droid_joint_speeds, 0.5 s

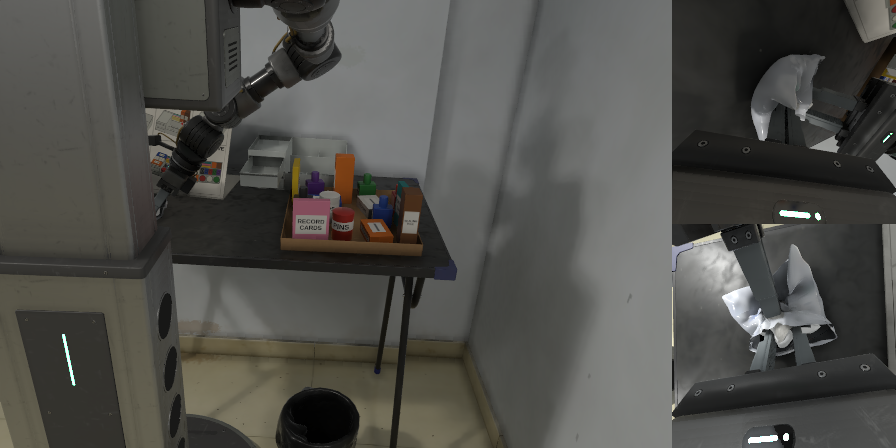R joints 72 7 -124 95 -20 -13 -108, 389 73 743, -4 57 -82, 100 7 0, 23. L joints 58 43 -107 110 -24 -14 -39, 378 115 750, 5 -62 -79, 6 -78 62, 2. Torso joints 759. Base. Camera -674 -302 1193, 91 -5 -41, -2 -100 6

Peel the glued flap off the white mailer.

[0.00, 0.00, 0.00, 0.00, 0.00, 0.01, 0.00, 0.91, 0.00, 0.00, 0.00, 0.00, 0.00, 0.00, 0.00, 0.97, 0.000, 0.000, 0.000, 0.000]
